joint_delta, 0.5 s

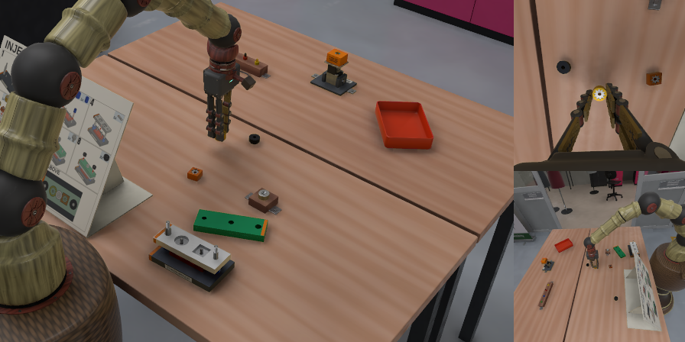R joints -21 34 22 72 0 52 -88, 673 249 65, -1 -1 -100, -94 -34 1, 28. Torso joints 236. Base. Camera -245 -981 1100, 52 60 -61, 78 -62 5

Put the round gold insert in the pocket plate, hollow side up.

R539345546658501455463472 B500500500
